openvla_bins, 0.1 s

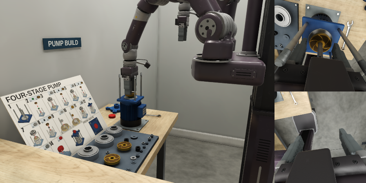R 266 -309 1264, -1 97 26, 37 -24 90, 94. L -34 -5 1093, 1 97 25, 37 -24 90, 66. Base. Camera 1180, 0 -97 -26

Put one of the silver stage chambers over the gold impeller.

128 128 128 128 128 128 255 128 123 127 128 128 128 196 128 128 128
